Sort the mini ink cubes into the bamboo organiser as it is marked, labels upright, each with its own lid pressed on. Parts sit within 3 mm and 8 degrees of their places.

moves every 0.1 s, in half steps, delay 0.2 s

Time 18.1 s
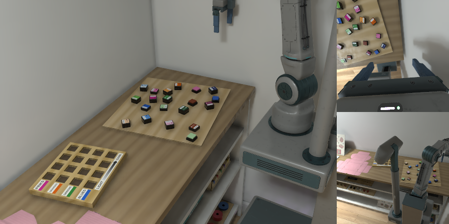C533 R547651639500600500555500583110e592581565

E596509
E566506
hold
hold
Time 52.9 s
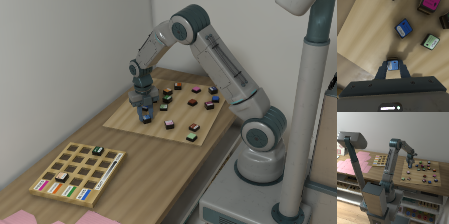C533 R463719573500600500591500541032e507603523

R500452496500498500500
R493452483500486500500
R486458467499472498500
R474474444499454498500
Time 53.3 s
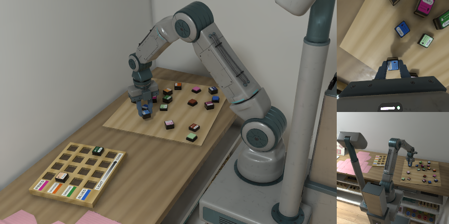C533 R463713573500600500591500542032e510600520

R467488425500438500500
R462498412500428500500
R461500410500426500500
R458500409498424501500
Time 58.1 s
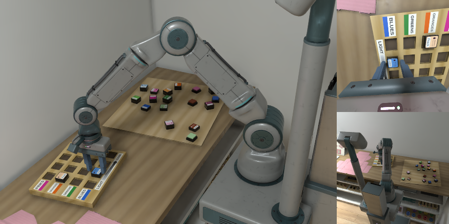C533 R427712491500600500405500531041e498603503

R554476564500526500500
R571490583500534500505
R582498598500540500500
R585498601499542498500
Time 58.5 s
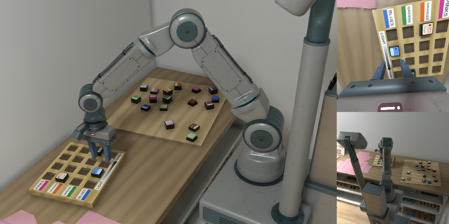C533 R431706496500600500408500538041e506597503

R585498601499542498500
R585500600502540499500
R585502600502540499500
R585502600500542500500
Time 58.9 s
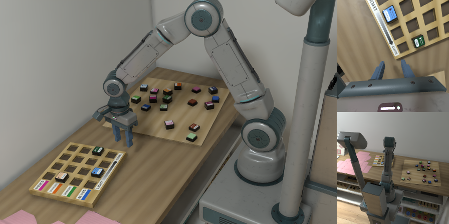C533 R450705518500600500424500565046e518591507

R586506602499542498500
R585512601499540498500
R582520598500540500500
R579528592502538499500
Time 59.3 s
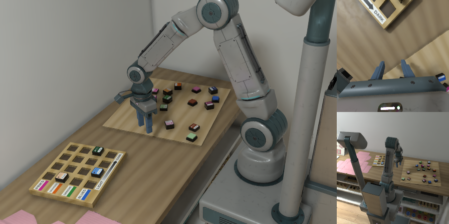C533 R467706539500600500447500585046e527588511

R565530574502530499500
R544526551500520500500
R522516525500512500500
R509508511
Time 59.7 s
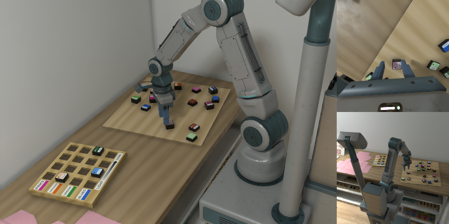C533 R483711558500600500471500596046e530589518

hold
hold
hold
hold
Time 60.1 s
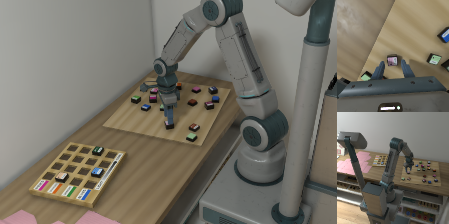C533 R486713562500600500476500597046e530590520

hold
R500508500
R499518498
R499524498
R502522499
R502516499
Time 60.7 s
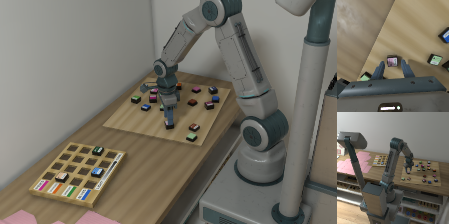C533 R486715561500600500476500597046e529591521

R500512500
hold
hold
hold
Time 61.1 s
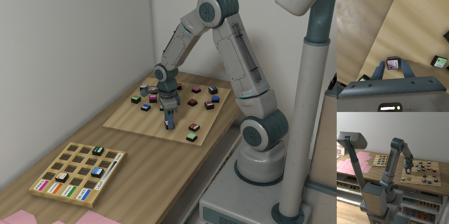C533 R486718561500600500476500597046e527592523

R500498500500500500474
hold
R500500500
hold
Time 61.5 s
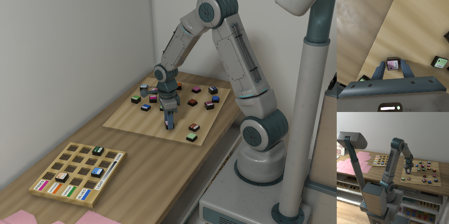C533 R486719561500600500476500597032e527592523

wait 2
R500486500
R500472500
R500458500
R497452497500502500500
R482454488500510500500
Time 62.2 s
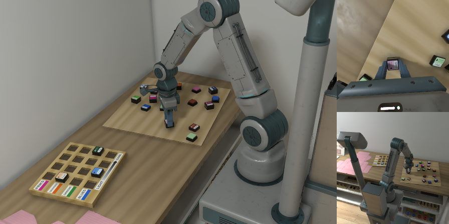C533 R486716561500600500476500597032e528591521

R465460474500522500500
R438474457500538500500
R417488444500550500500
R404498435500556500500
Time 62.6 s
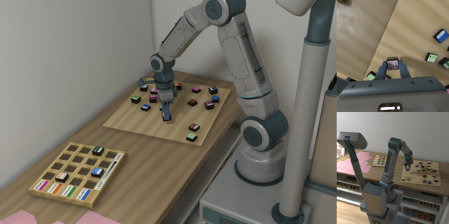C533 R482707559500600500483500599032e531588516

R401500432500560500500
R402500429498562501500
R400500430498562501500
R401500432501560502500
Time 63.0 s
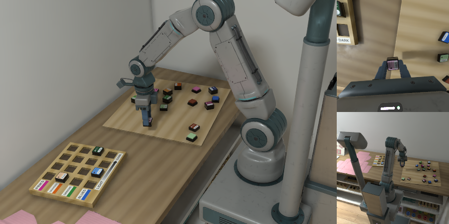C533 R464705546501600501522499598032e522590511

R401500432501560502500
R400500430501560502500
R401502432498562501500
R401502432498562501500
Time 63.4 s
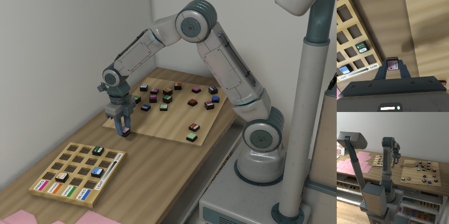C533 R443705532500600500561499579032e509595504

R401500432501562502500
R400500430501560502500
R402502429501560502500
R401504432499560503500
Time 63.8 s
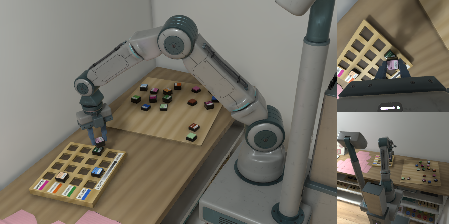C533 R423705518501600500589499545032e496604496

R402506434499560503500
R403512433500560500500
R409518437500556500500
R428520449501544502500
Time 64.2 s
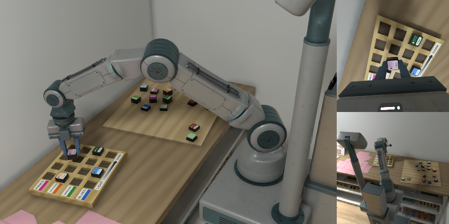C533 R402706503500600500600500504032e483617487

R450516465499532503500
R473508483499518503500
R489504496
hold
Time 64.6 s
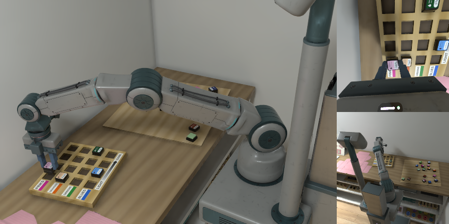C533 R387710492501600500596499471032e473635483

hold
hold
hold
hold
R500508500
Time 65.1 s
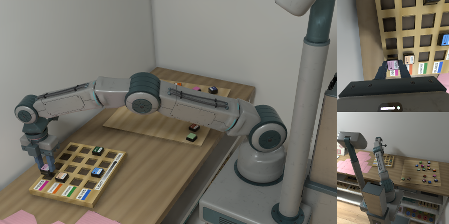C533 R386710491500600500595500469032e472637483

R501516502
R501522502
R501520502500502500500
R500516500
R500514500
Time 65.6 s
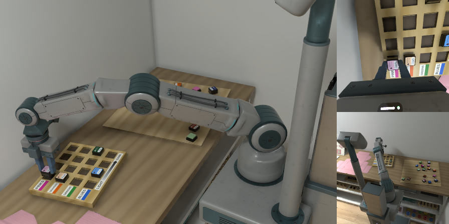C533 R386712492500600500595500469032e472638483

R500512500
R500510500
hold
hold
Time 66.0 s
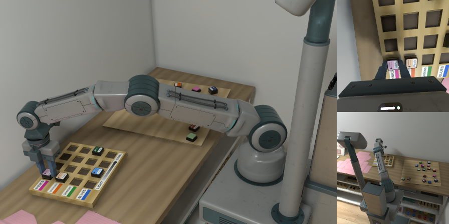C533 R386716492500600500595500468032e471639483

R500502500500500500510
R500502500500500500509
hold
hold
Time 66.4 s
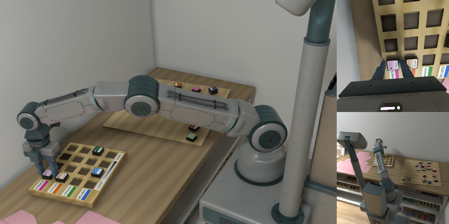C533 R386717492500600500595500468042e471639483

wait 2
R501488502
R501474502
R501462502
R504460505
R514460518
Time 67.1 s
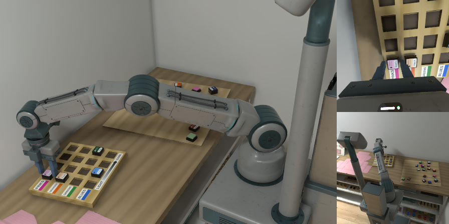C533 R386714492500600500595500468041e472638483

R527464538500502500500
R546476565500504500500
R562490587500506500505
R572496600500506500500
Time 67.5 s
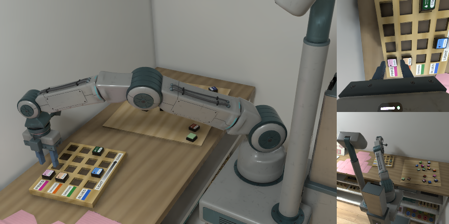C533 R387707494500600500595500468041e474632484

R575498603500506500500
R575498603499508498500
R575500603499508498500
R576500604502506499500
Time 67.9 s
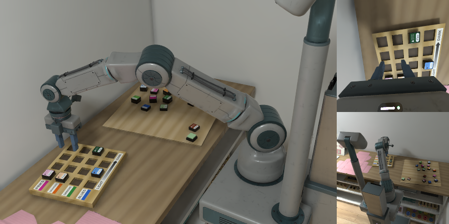C533 R402705515499600500593501464046e482619491

R576500604502506499500
R575498603500506500500
R576498604500508500500
R576500604500508500500
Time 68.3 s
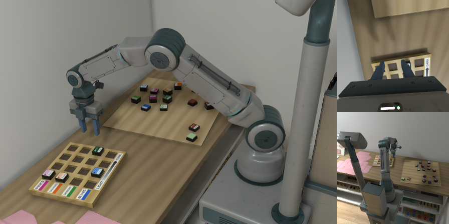C533 R416705534500600500591500460046e489611499

R575500603500506500500e522490541
R575500603499506498500
R575500603499508498500
R576506604502508499500
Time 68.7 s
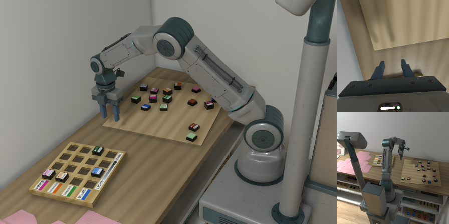C533 R433705558499600500589500455046e495607509

R576512604502506499500
R572522600500506500500
R567528595500506500500
R555530576
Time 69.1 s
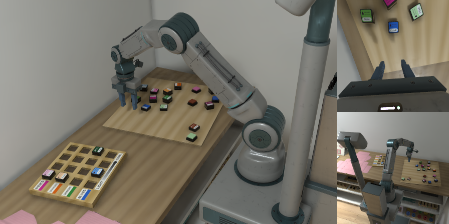C533 R449706579500600500587500450046e499608519

R540524552500504500500
R520516526
R507508510
hold
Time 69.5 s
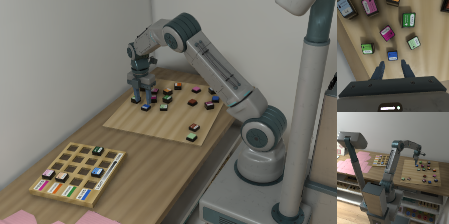C533 R460712595500600500585500447046e501612530

R500502500
hold
R500500500
hold
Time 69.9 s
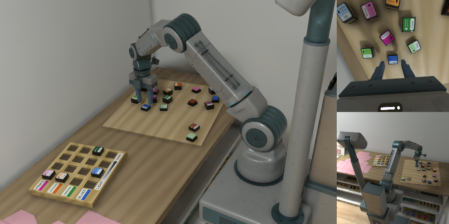C533 R461713596500600500585500447046e501612531

hold
R500512500
R500524500
R502530499
R501528502
R501522502
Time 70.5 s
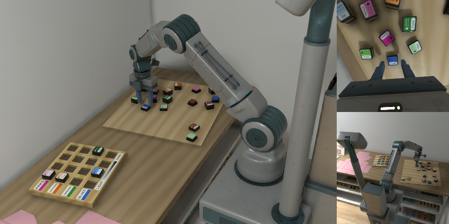C533 R461715596500600500585500447046e501613531

R500518500
hold
hold
hold
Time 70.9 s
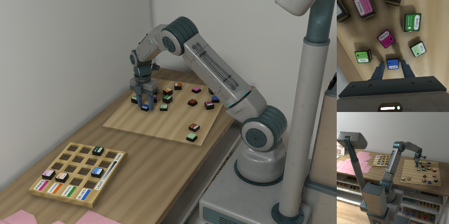C533 R461720597500600500585500447046e500616532

R500500500502500499474
hold
R500500500500500500500
hold
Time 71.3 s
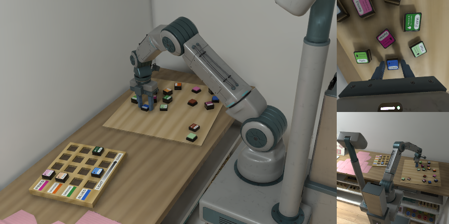C533 R461721597500600500585500447032e499616532

hold
hold
R500486500
R500472500
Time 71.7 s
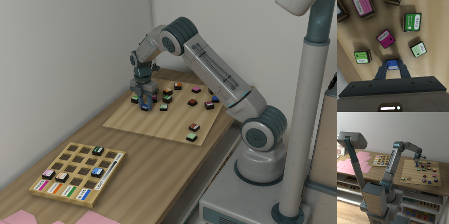C533 R461721597500600500585500447032e499616532

R502458499
R506456499500498500500
R523454503500496500500
R546460506500494500500
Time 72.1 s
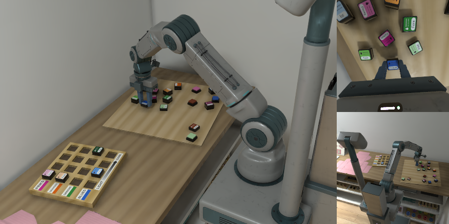C533 R461716597500600500585500447032e501613531

R579474512500488500500
R603490516500484500500
R620498520499482498500
R626500519499482498500
